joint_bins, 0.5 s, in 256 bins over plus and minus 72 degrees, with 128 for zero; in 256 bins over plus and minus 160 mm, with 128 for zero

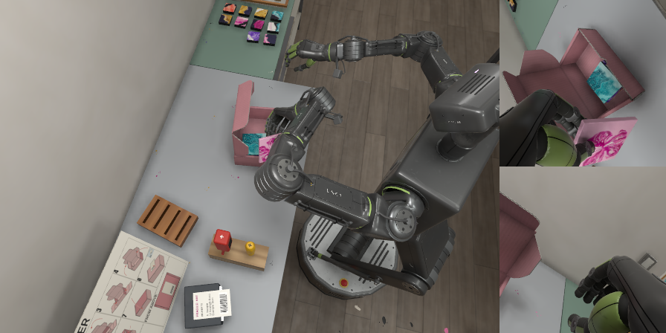R joints 66 52 -63 114 35 -50 48, 580 -149 1076, 47 19 -86, 81 31 50, 23, tips 15 28 125, 21 66 125, 4 66 125, -13 66 121, -27 68 109. L joints 117 27 -108 115 78 -87 29, 446 135 1078, 10 70 -71, -71 55 44, 2, tips 15 -37 124, 23 -56 126, 4 -53 125, -13 -51 122, -27 -50 109. Torso joints 450. Base. Camera 166 612 2025, 27 -33 -90, -78 -62 -1

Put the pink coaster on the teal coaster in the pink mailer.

128 128 128 128 128 128 128 61 128 128 128 128 128 128 128 128 128 128 128 128 128 128 128 111 109 125 81 127 145 84 0 129 128 128 128 127 129 128 128 128 128 128 128 128 128 128 129 128 128 128
